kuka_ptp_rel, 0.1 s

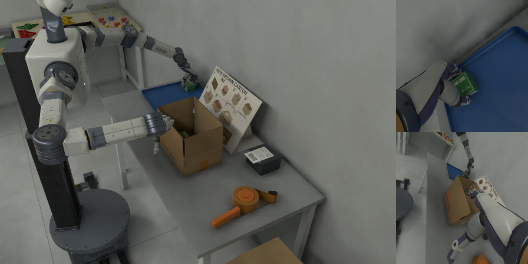R joints 42 86 -44 104 130 -69 -70, 429 -351 284, 3 17 -98, 21 96 17, 96, tips 15 -36 106, 21 130 107, 4 131 108, -13 130 104, -31 125 83. L joints 71 46 -105 40 96 -37 19, 644 520 31, -19 -7 -98, -92 -34 21, 53, tips 16 -13 124, 21 -81 126, 4 -81 125, -13 -80 122, -28 -78 109. Torso joints 742. Base. Camera 428 -1485 1154, 11 80 -59, 99 -13 0

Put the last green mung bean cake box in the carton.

R: PTP_REL {A1 -0.09, A2 0.24, A3 -0.03, A4 0.14, A5 0.20, A6 0.13, A7 -0.17}
L: PTP_REL {A1 2.48, A2 2.16, A3 -0.71, A4 4.01, A5 -2.20, A6 -1.34, A7 2.61}
L: GRIP(37.7)
L: SET_index({index_x 0.2, index_y 1.7, index_z -0.1})
L: SET_middle({middle_x 0.0, middle_y 1.4, middle_z 0.1})
L: SET_little({little_x 0.0, little_y 1.0, little_z 0.0})
